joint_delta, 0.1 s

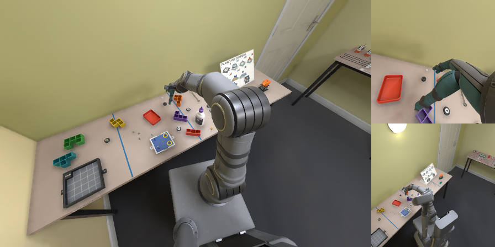R joints -3 11 2 110 39 23 -16, 535 117 177, 2 42 -91, 100 -5 0, 81, tips 13 -11 103, 20 89 104, 5 90 105. Torso joints 416. Base. Camera 9 143 659, 55 -13 -82, -23 -97 0

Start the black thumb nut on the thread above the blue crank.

R499500499502505499494499t500500500i499500500m500500500 T474
